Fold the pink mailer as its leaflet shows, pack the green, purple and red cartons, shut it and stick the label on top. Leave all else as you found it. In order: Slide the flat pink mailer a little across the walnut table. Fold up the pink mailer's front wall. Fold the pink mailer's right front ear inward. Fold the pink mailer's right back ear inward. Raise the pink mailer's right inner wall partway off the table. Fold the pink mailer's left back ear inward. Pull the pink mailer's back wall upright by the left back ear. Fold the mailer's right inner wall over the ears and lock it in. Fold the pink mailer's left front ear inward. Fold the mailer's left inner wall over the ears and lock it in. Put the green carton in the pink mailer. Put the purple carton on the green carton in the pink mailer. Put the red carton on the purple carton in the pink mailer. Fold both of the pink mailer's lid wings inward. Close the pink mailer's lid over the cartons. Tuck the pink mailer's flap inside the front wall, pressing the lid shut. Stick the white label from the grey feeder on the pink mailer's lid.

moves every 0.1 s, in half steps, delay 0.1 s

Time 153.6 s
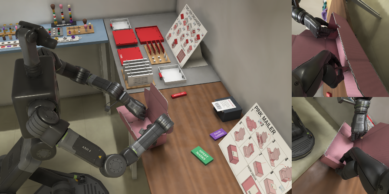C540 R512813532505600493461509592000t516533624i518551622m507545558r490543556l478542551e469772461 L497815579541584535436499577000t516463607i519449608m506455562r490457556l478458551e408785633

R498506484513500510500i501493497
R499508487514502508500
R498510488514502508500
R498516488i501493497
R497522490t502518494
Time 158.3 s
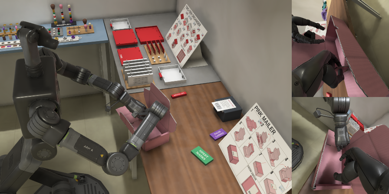C540 R507797544500600499482500598029t515516624i515577625m506543574r490541566l478539560e470771463 L498815578541584535436499577000t516463607i519450608m506455562r490457556l478458551e408785633

R504532501500496500500 Lt505481488i504516487
R507564503500492500500 Lt504485492i503512491
R509578504500492500500 Lt501495497i501505497
R510572502500492500500 Lt500501500i500499500
R506560502 Lt500502500
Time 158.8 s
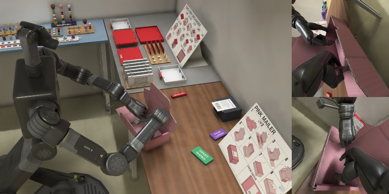C540 R509810545499600499477501597029t515516624i515577625m506543574r490541566l478539560e469774465 L498815578541584535436499577000t516464607i519450608m506455562r490457556l478458551e408785633

R501546503501496498500 Lt501500500
R500532500 L496496499t501500500i500499501
R501524498 L495492496t500502500i499497501
R499520497 L492486493t500508499i498489500m500501504r500501502l500501501
L491480490t500503500i499495500m500501505
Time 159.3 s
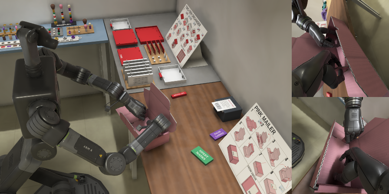C540 R510818545500600500475500597029t515516624i516576625m506543574r490541566l478539560e467776467 L497814578541584536436499576000t516466607i519447609m506455563r490457556l478458551e408785633

Ri499502500 L491476490t500505501i499492499r500502506l500502505
Ri499502501 L491476490t501503500m500500506r500501504
Ri499503501 L487476490494496500500t500508500i499491499m500500502
L481478493487490501500t501503499i500497500m500500506r500500502l501501503
L475480497480484501500t499507501i499493500
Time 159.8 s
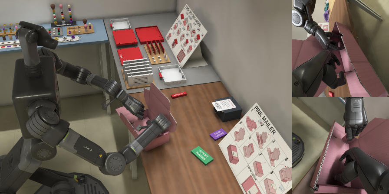C540 R510818545500600501475499597029t515515624i515576625m506543574r490541566l478539560e467776467 L494808575541585534434502575015t517475607i517435608m506456570r490459561l478461556e409784633

Ri499504501 L472480500474480500500t500503500i500496500r500500502l501501502
Rt500501501 L470480499472478500500t499504500i499494500r500500502l500500502
L470480499472478500500t500501499
Ri499505500 L471480497472478500500i499497499r500500502
R499522497 L471480497472478500500t500501500i500497500l500499501
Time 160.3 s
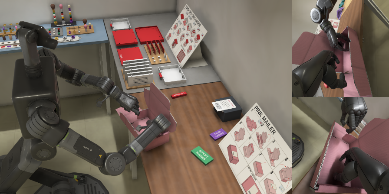C540 R510818545500600501475499597029t515516625i515576626m506543574r490541566l478539560e467776467 L485803574536591520422518560023t516479607i517428608m506456574r490459564l479462559e401788633

Ri498505500 L471482497472478500500t500502500r500501501
L471488497470478499500i500497500
Ri498506500 L471496497472478500500t500502500
L469502496471478501500t499503500i499498500
Rt501500500 L470508494472478500500
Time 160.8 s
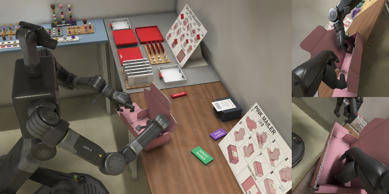C540 R510818545501600500475500597029t515516625i515577625m506543574r490541566l478539560e467776467 L477800573535594503412531536027t517482607i516424608m506456574r490460566l478461560e389793631

L474512496474480500500i500499500
Ri499506501 L484510498483488500500
Rt501500500
Ri500506501 L502500501500498500500
hold
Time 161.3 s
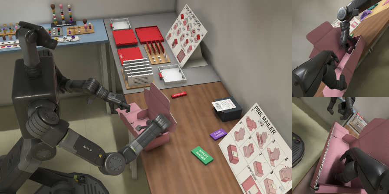C540 R510818545501600500475500597029t515516625i514577625m506543574r490541566l478539560e467776467 L472802572536593492409536521029t516484607i516423608m506456574r490460566l478461560e378797627

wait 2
R499522497
L504502500
L505504498
hold
L504500500
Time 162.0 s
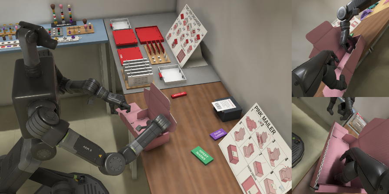C540 R510818545501600501475499597029t515516624i515577626m506543574r490541566l478539560e467776467 L472802571535593493409536520029t516484607i516423608m506456574r490460566l478461560e378797627

Ri499507500
hold
L505514504
Rt500499500 L511538511
L520546519499504502500
L536532529500512504500
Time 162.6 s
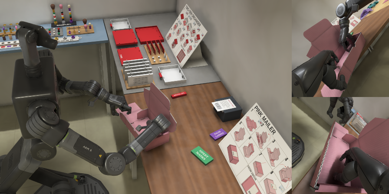C540 R510818545501600500475500597029t515516624i515578625m506543574r490541566l478539560e467776467 L473807572535593492409536521029t516484607i516423608m506456574r490460566l478461560e377797627

L550512526501520507500
Ri500506500 L560504516504528510500
L562500497504534510500
L559498481503538508500t500499500
Rt500499500 L551498464500536504500
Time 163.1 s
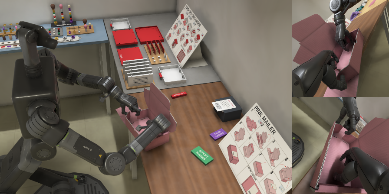C540 R510818545501600500475500597030t515516624i515578625m506543574r490541566l478539560e467776467 L486810575526596488414528542030t516484607i516423608m506456574r490460566l478461560e390789637

L541498452500532500500
Ri499507501 L527498440500524500500
L511500435500512500500
L499500439500504500500
L489502452
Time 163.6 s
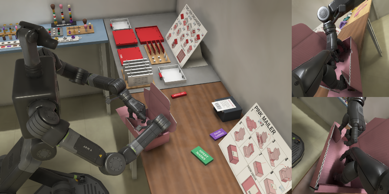C540 R510818545500600501475499597030t515516624i515577625m506543574r490541566l478539560e467776467 L493810561522596484424527559029t516483607i516423608m506456574r490460566l478461560e406786633

Rt499499501i499507501 L489500470
L493500486t501500499
L502500501
L507500514
L513500533
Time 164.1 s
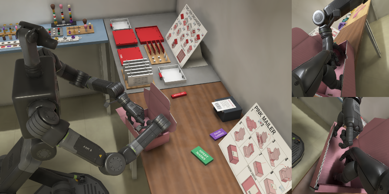C540 R510818545500600501475499597029t515516624i515577626m506543574r490541566l478539560e467776467 L491810557522596483425527560028t515483606i516423608m506456574r490460566l478461560e407789629

L513498553
L504498564500494500500t501501500
L488500566498484499500t500501500
L473490560500476500500
Rt499498500 L467470549500476500500
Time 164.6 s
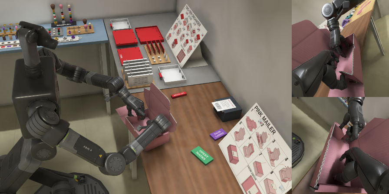C540 R510818545500600501475499597029t515516625i515577626m506543574r490541566l478539560e467776467 L491810571523596485420528554029t517483607i516423608m506456574r490460566l478461560e402785637

L456454539499482502500
L444450531
Ri499508500 L428456529
L411470529
L422484522
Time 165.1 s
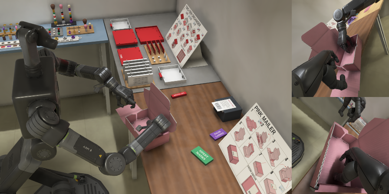C540 R510818545500600501475499597029t515516624i515577626m506543574r490541566l478539560e467776467 L476799580525596487415528545029t516483607i516423608m506456574r490460566l478461560e388781646

L461494510
Ri499508500
L505502498
hold
Lt500501501i500499502
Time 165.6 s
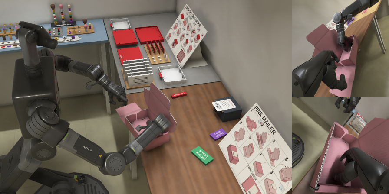C540 R510818545500600500475500597029t515516624i515578625m506543574r490541566l478539560e467776467 L468797582524596487415528545029t516483607i516423608m506456574r490460566l478461560e379776651

Lt501505508i498493510
Lt502513515i498483516
Rt499498501 Lt498522515i499478513
Lt498522509i501483507
Lt499516502
Lt500508499i501495499
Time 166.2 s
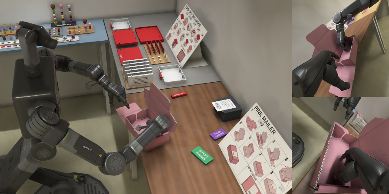C540 R510818545501600500475500597030t515516625i515579625m506543574r490541566l478539560e467776467 L468798582524596487415528545065t515507624i515398624m506456574r490460566l478461560e379776651

Lt499503499i500497499
hold
Ri500505501
hold
Rt499498500
Ri500505500
Rt499498499
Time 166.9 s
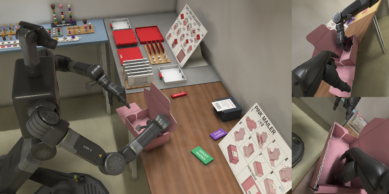C540 R510818545501600500475500597030t515516625i515579626m506543574r490541566l478539560e467776467 L468797582524596487415528545072t515512623i515394624m506456574r490460566l478461560e379776651

Ri500504500
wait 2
Rt500504500i501496500r500500499l500500499
Rt500509499i501491499m500500497r500500497l501500497
hold
Rm500500497r500500497l501501497
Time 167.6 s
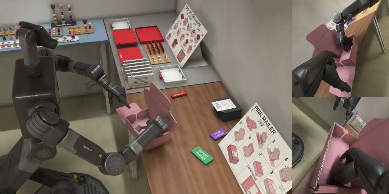C540 R510818545500600501475499597031t515515624i515578625m506543573r490541565l478539559e467777467 L468798582524596487415528545072t515512623i515394624m506456574r490460566l478461560e379776651

Ri501493500m500500497r500500497l501501497
Rt501505500i501494500m500500497
Rt500502501i500496500m500500497r500500497l500500498
Rt500500501i500497500m500501498r500501498l499501499
Rt500499501i500498500r500501500l499500500
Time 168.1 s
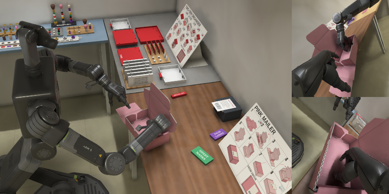C540 R510818546500600501475499597025t515520623i515577625m506543568r490540561l479540554e467777467 L468798583524596487415528545072t515512623i515394624m506456574r490460566l478461560e379776651

Rt500498500m500500502l500500502
Rt500497500i500499500r500500503 Le507480516
Rm500499503l501500503 Le514458529
Rt500497501m500500503r500499503 Le517446533
Rl500499502 Le518446531
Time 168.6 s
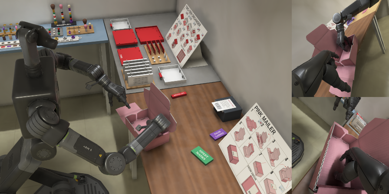C540 R510818546501600501475499597026t515520623i515577625m506543569r490541562l479540556e467777467 L468798583524596487415528545072t515512623i515394624m506456574r490460566l478461560e381772654

Rm500500502 Le517448526
Le517452522
Ri500500501m500500501 Le518454520
Rr500500501 Le519456518
Le518460514
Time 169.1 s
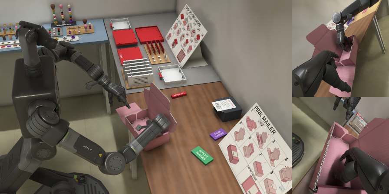C540 R510818546501600501475500597025t515520624i515577625m506543572r491540564l478539558e467776468 L468798583524596487415528545072t515512623i515394624m506456574r490460566l478461560e385759660

Rl501500501 Le517460511
hold
hold
hold
hold
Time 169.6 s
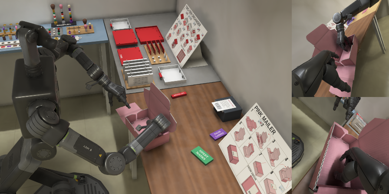C540 R510818546500600501475499597025t515520624i515577625m506543573r491540565l479539559e467776467 L468798583524596487415528545072t515512623i515394624m506456574r490460566l478461560e388751663

Rm500500501
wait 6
L492510510488490502500t501498501i500502501
L481518520479480504500t501497501i500503501
L472524526474474507500t500498501i500502501
L475524524472474506500t500498501i500502501
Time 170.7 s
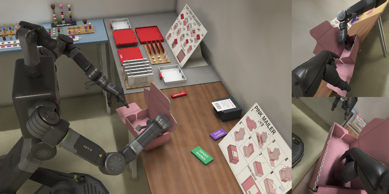C540 R510818546500600501475499597025t515520624i515577625m506543573r491540565l479539559e467776467 L465800585524595480411530534069t515510624i515397624m506456574r490460566l478461560e383751663

L476524523471474508500
L476524523471474508500t500498501i500502501
L475524524472474506500
L475526524472474506500t500498500
L473526524471474508500t500495501i500505501e463486500
